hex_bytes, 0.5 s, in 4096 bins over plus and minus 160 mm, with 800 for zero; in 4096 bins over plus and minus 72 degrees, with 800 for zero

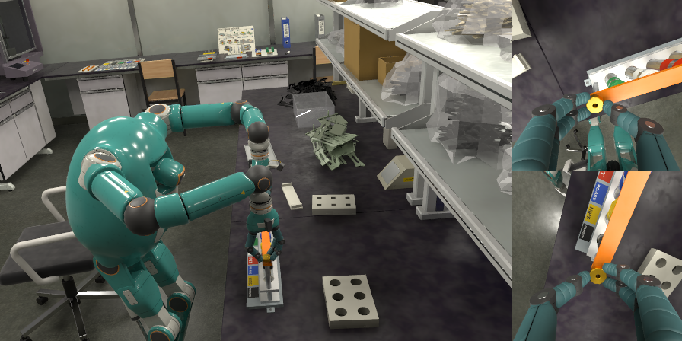R -33 729 1027, 0 100 0, 91 0 40, 16, tips 0 -17 145, 12 16 147, -12 16 146. L -35 730 1378, -1 100 0, -37 0 -93, 15, tips 0 16 145, 12 -17 147, -12 -15 146. Base. Camera 1702, -3 42 91, 100 8 0

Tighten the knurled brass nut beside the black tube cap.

81380E7FF805802E93FEA8007F98018007FB7F78007FE7FD7F07EC802810806E44FE2800800800800800800800800800800800800
